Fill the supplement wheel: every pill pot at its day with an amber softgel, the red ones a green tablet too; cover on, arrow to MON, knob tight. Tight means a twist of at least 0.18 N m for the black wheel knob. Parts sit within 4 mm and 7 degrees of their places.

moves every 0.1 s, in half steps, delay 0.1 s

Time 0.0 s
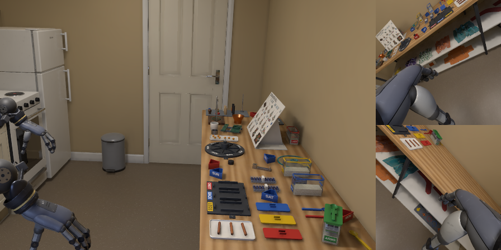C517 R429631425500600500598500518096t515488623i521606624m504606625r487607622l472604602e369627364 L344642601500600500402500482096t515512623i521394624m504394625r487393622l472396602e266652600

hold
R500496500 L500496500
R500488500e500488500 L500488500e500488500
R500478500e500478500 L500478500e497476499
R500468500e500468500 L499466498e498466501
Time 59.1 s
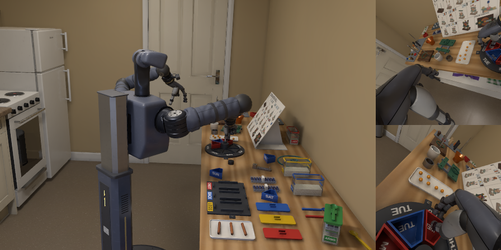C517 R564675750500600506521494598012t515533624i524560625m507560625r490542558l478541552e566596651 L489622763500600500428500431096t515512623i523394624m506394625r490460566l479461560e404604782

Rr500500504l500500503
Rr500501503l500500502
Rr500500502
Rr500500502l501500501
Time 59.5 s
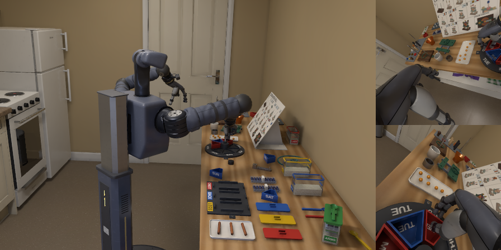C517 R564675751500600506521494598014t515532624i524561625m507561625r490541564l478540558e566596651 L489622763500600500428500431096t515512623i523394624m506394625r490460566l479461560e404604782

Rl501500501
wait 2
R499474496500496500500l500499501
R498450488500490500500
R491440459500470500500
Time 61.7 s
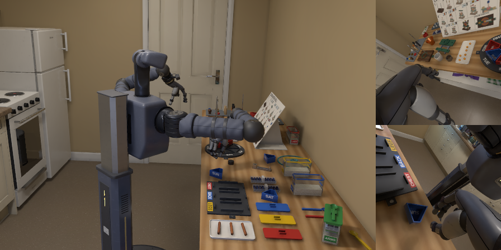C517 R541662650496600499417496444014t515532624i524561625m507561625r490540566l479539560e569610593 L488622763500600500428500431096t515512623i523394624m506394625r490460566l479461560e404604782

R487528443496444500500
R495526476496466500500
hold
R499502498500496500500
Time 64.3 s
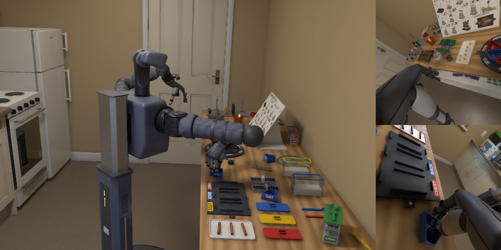C517 R539678639497600495443495418000t515538625i524553626m507553626r490540566l479539560e569615591 L488622763500600500428500431096t515512623i523394624m506394625r490460566l479461560e404604782

Rm499494497l501501497
Ri499493498r500500497l501501497
Rr500500497
Rm500493497l500500498
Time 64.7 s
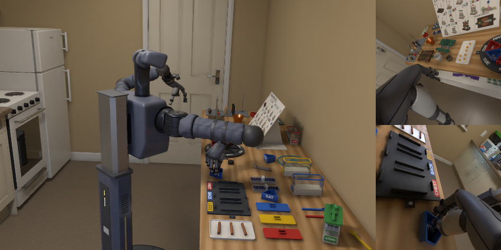C517 R539678639497600495443495418000t515540624i524553625m506553625r490540563l479540556e569615591 L489622763500600500428500431096t515512623i523394624m506394625r490460566l479461560e404604782

Rr500500497l500500498
R500488500
R500468500m499494497r500501497l500501498
R500442504
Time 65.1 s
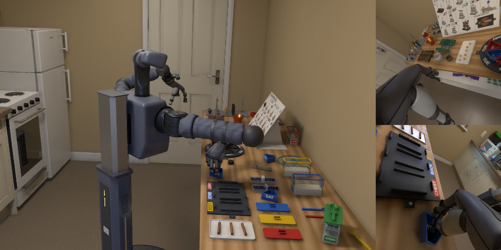C517 R539677639497600495443495418000t515539624i524552625m507553625r490540559l479540553e569615591 L489622763500600500428500431096t515512623i523394624m506394625r490460566l479461560e404604782

R502416510500502500500
R503416537498502501500r500501499l500501499
R507438574496504501500
R508464606495504504500e524464610
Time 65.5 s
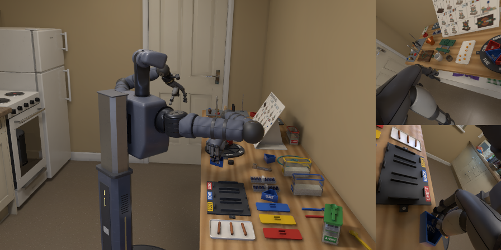C517 R539662643497600496442495419000t515539624i524552625m506553625r490541557l478541552e569610593 L488622763500600500428500431096t515512623i523394624m506394625r490460566l479461560e404604782

R509486621495504504500r500501499l500500499e517464626
R510496622496504501500e508472623
R509502621498506501500e496472621
R511502620498506501500e487482620
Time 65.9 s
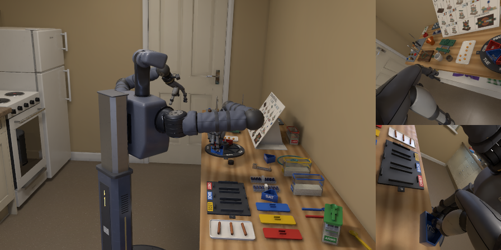C517 R541657667495600492440490421000t515539624i524552625m506553625r490542556l478542551e573604618 L489622764500600500428500431096t515512623i523394624m506394625r490460566l479461560e404604782

R512500622498504501500e480498618
R512502622497504503500e473508615
R511502620497504503500e463512617
R509512614499504503500e455518609
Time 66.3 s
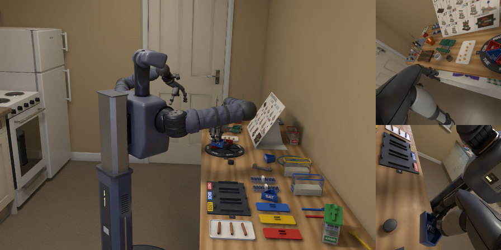C517 R544657693493599489437487424000t515539624i524552625m506553625r490543556l478542551e569602644 L489622763500600500428500431096t515512623i523394624m506394625r490460566l479461560e404604782

R506526602498504501500e448520605
R507536574498504501500e454520581
R504542539e473522547
R504534511500502500500e490518514
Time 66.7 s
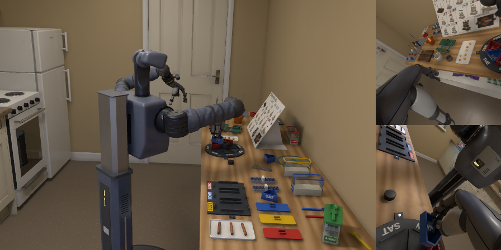C517 R545661715490599487435483426000t515539624i524552625m506553625r490543556l478542551e559606666 L488622764500600500428500431096t515512623i523394624m506394625r490460566l479461560e404604782

R502518499
hold
hold
hold
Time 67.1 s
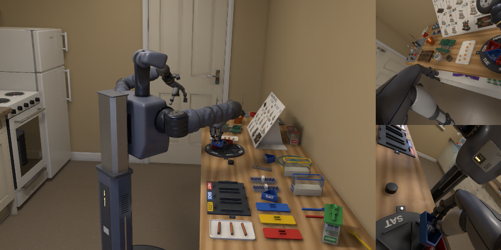C517 R545666716490599487434483427000t515539624i524552625m506553625r490543556l478542551e557608668 L489622763500600500428500431096t515512623i523394624m506394625r490460566l479461560e404604782

R500506500501500497500
R500514500500500496500
R500522500
R501528502
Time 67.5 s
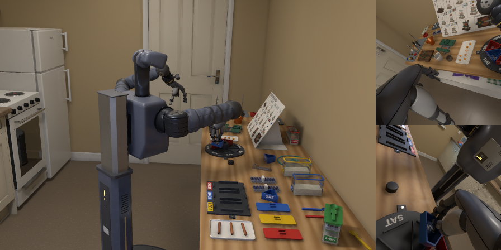C517 R545667716492599487434485427000t515539624i524552625m506553625r490543556l478542551e557609668 L489622763500600500428500431096t515512623i523394624m506394625r490460566l479461560e404604782

R501526502
R503516501
R503508503
R507504506
